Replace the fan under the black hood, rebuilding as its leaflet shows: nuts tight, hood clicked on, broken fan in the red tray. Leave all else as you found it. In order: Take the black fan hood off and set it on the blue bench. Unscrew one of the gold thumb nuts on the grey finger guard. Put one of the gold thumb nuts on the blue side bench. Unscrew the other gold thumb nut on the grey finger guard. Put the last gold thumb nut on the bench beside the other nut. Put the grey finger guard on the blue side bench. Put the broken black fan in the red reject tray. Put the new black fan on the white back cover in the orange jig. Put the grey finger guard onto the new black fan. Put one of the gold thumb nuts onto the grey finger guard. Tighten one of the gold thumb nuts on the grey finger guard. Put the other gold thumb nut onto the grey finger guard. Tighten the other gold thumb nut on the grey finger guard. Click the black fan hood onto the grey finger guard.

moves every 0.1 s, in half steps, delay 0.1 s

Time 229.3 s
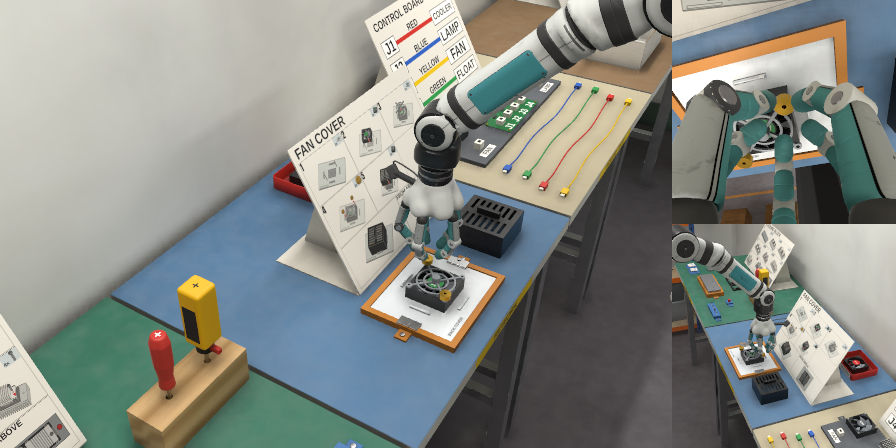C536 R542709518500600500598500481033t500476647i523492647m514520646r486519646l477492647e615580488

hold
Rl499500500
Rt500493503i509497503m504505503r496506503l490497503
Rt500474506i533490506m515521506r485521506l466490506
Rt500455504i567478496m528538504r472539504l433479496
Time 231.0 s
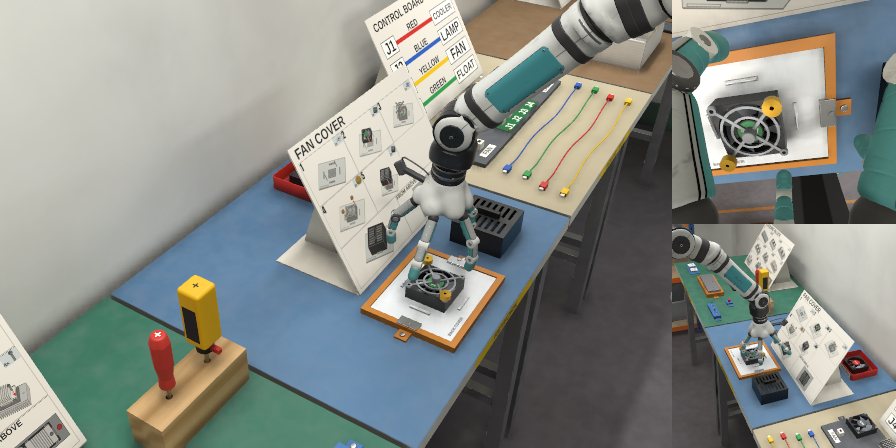C536 R545708521490599506599510491138t500425647i613463629m546563647r454563647l388464630e619575487

R523496517511482513500t500504500m494491500r506491500
R524494520512480511500t500506500m494491500r507491500
R526494522514478509500t500507500m494491500r507491500
R528494523514478509500t500507500m493491500r507491500
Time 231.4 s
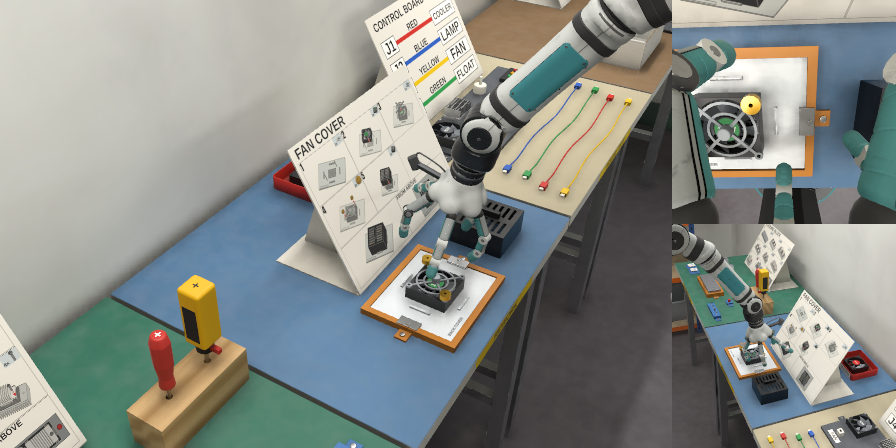C536 R549708525479597513598520506117t500431647i613463629m539553647r462553647l388464630e624571487

R529494525511476505500t500507500m493491500r506491500
R531492527512472501500t500507500m493491500r506491500
R532492530511472498500t500508500m493491500r507491500
R534492530509472496500t500508500m493491500r507490500
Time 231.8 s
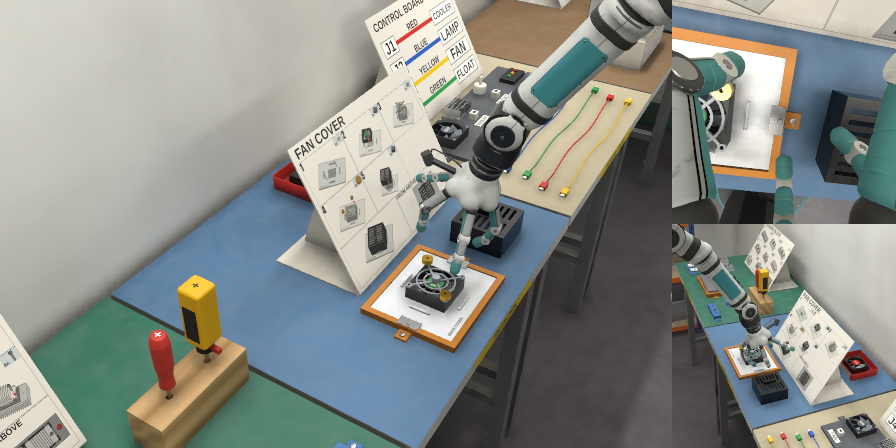C536 R555706531473595517594522527093t500440647i613463629m531542647r469542647l388464630e628568489

R534492532509470496500t500509500m493490500r507490500
R534492532510470494500t500510500m493490500r507490500
R532492532508470493500t500511500m493490500r507491500
R532492530506470493500t500511500m493490500r507491500
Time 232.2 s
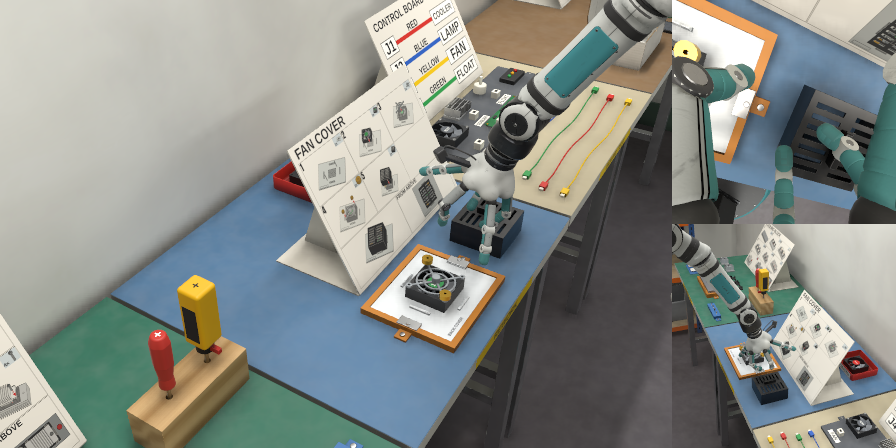C536 R562705538472594518586516549067t500451647i613463629m522531647r478531647l388464630e633566491

R532492530506472493500t500511500m493490500r507490500
R531492527506474493500t500511500m496495500r504495500
R527492525504476493500t500511500m497495499r503495499
R523494524503478495500t500511499r502497499
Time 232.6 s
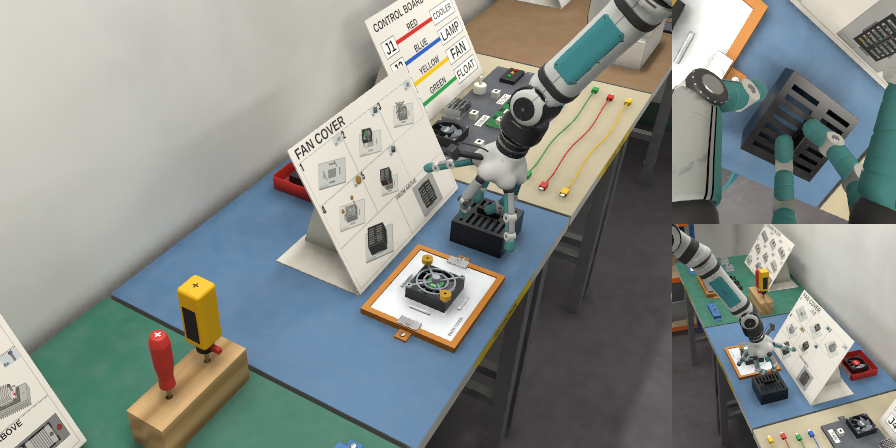C536 R569704544473595516573509567041t500466647i613463629m515520647r485520647l388464630e636565494

R522494521503480497500t500506500
R523496517502482498500t500505500m499499500
R521496517502484498500t500502499m498497499r502497499
R517496514502486498500t500501500m499500500r501500500
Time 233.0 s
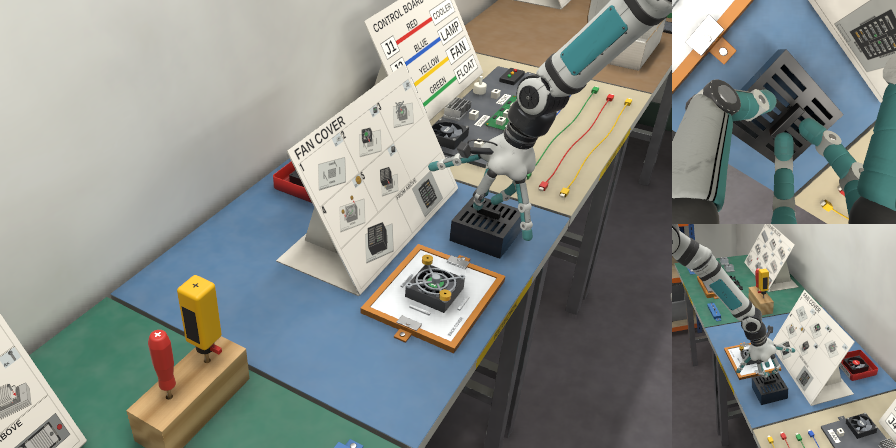C536 R574703549474596513561506579029t500476647i613463629m513518647r487518646l388464630e639565497

R513494513502488500500t500501500m500501500r500501500
R512496509502490500500
R509498506
hold
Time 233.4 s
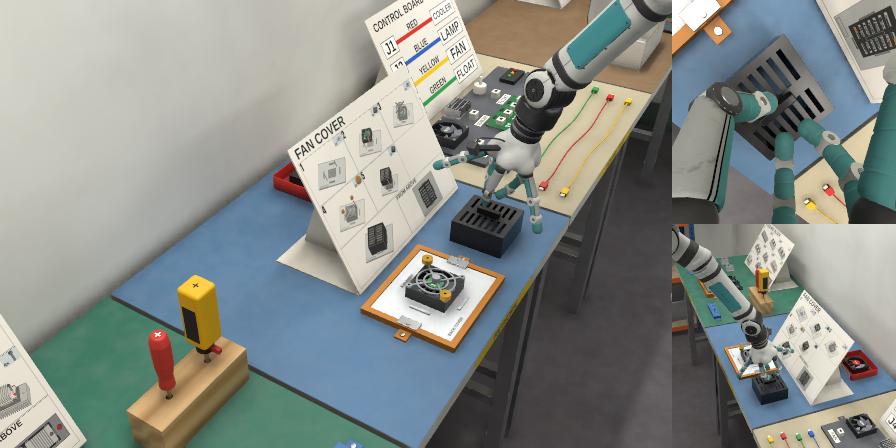C536 R576702552473596512553504584028t500478646i613463629m513518646r487518646l388464630e640565498

hold
R502520498
R500542498
R500542498
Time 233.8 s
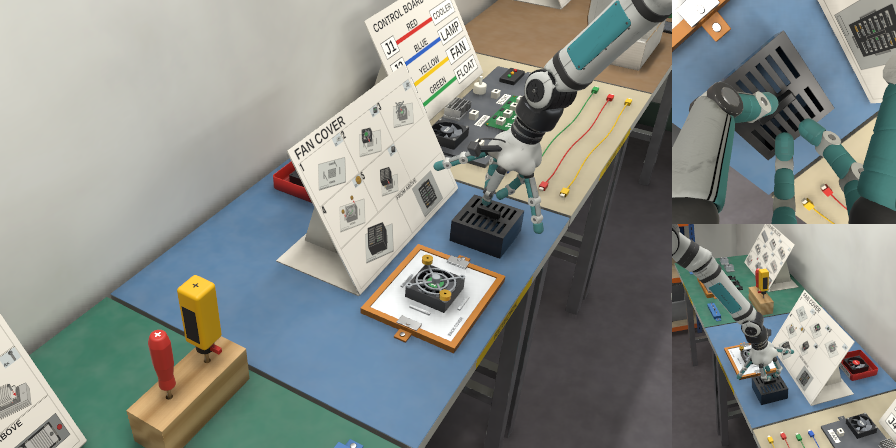C536 R576706552473596512554504584028t500478646i613463629m513518647r487518646l388464630e638567500

R502530498
R504514499
hold
hold
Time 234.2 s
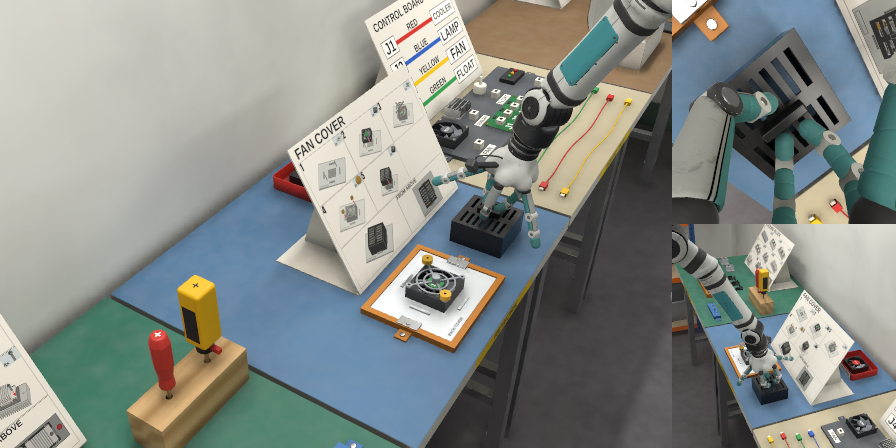C536 R576712552473596512554504584028t500478646i613463629m513518647r488518646l388464630e636569502

R502498500
Rt500501500m499499500r500499500
Rt500505500m497496500r502496500
R502500500
Rt500505500m497496500r502496500
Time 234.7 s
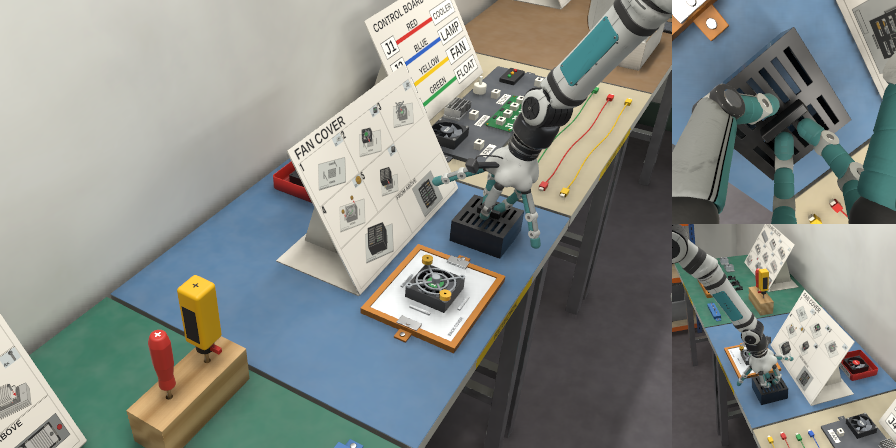C536 R576712552473596512554504584023t500481647i613463629m511516647r488516646l388464630e636569502

Rt500505500m497496500r502497500
Rt500505500m497496500r502497501
Rt500505500m497495500r502497501
Rt500505500m497495499r503497500
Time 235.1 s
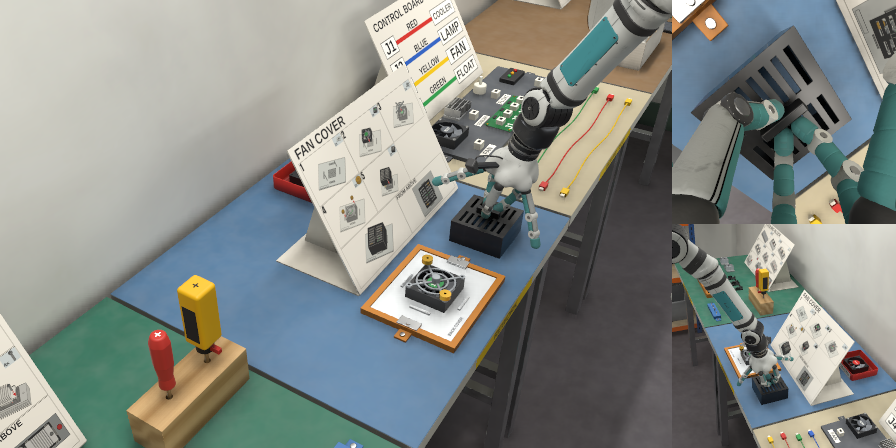C536 R576712552473596512554504584013t500487647i613463629m508512647r491512646l388464630e636570502

Rt500501500m499498499r501500500
Rt500512492i498501502m493490492r507491493l502500502
Rt500524482i495502504m486481484r513482485l506502505
R502498500t500531474i494502505m482475477r517476478
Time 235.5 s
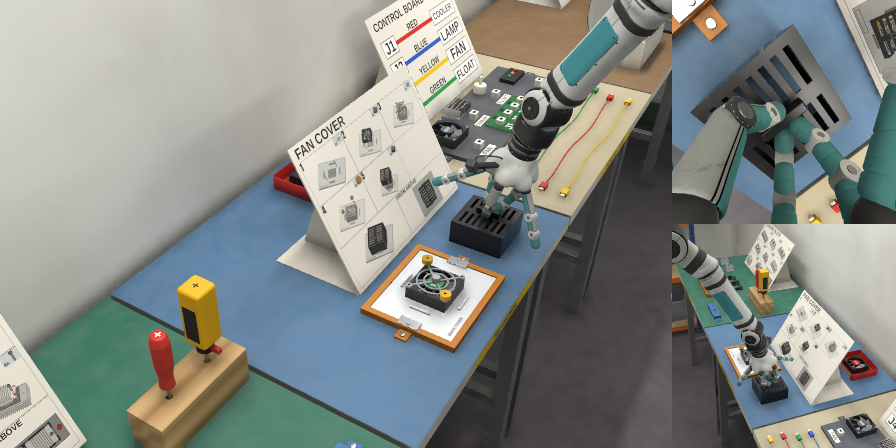C536 R576712552473596512554504584007t500490646i611464631m506510646r493510645l390464631e636570502

R502494500t500525480i494502505m486480483r513481484l506502505
R502478498t500521485i494502505m489483487r510484488l506502505
R499462494t500520485i494502505l506502504
R484454472i494502504l506502504
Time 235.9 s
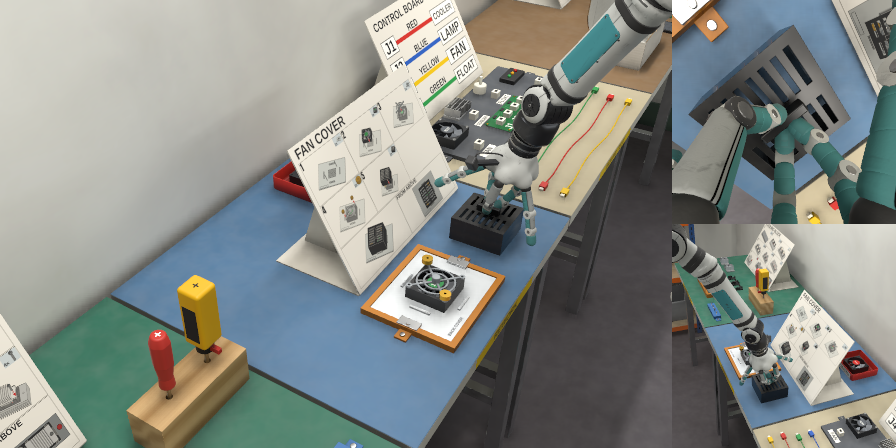C536 R576709552473595512554504584006t500490645i604466637m506510646r493510645l396466637e637569501

R467452446i494502504l506502504
R452458422t500524482i494502504m488480484r512482485l507502504
R443466407t500526479i494502504m486478481r513480483l507502504
R440472403t500529476m485476479r515478480l506502503
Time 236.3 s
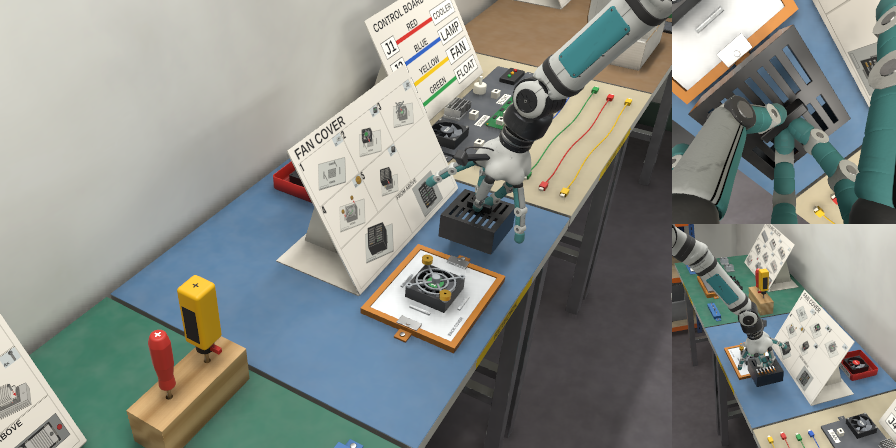C536 R565699536473596513554504584006t500490645i596469642m506510646r494510645l405469642e637562489

R440476403i498501501l505502503
R443480407r514478481l504501502
R447484416
R454488428i499500500
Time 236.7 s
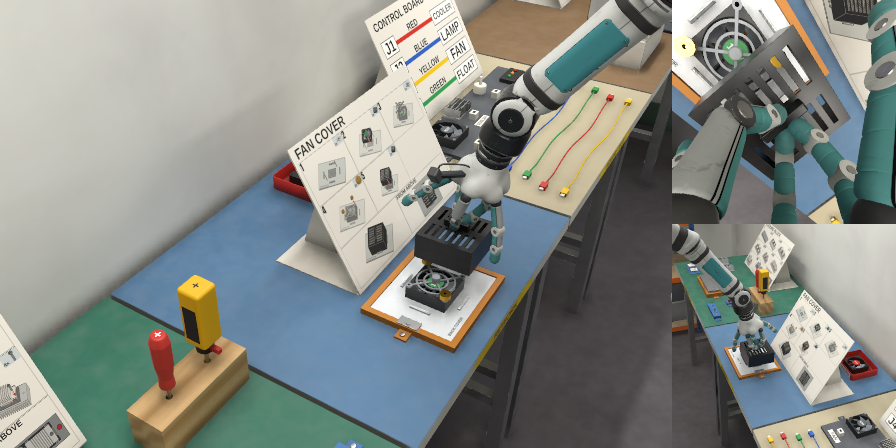C536 R552695516473596513554504584006t500490645i594470643m506510646r494510645l410471645e633562480

R464494441
R478506460t500528477i497500501
R489512477i497501501r514477481
R496508489
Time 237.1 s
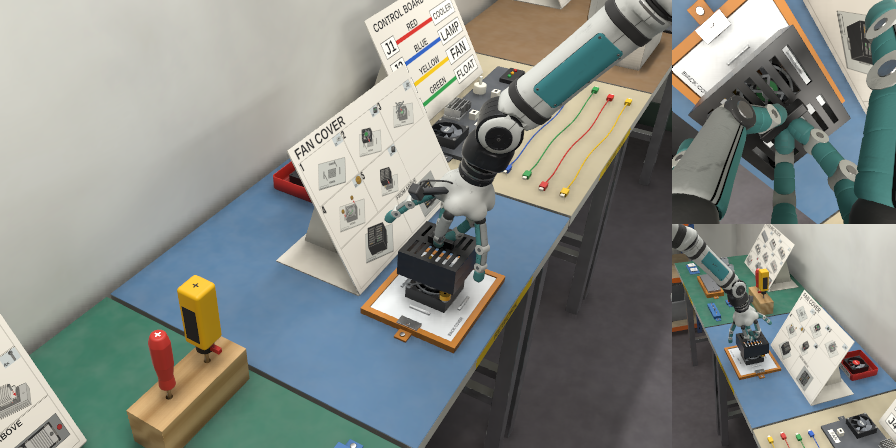C536 R545697506473596513554504584006t500490645i591470644m506510646r494510645l411471645e630563476

hold
hold
hold
R502502502502500498500
R503508503505500497500
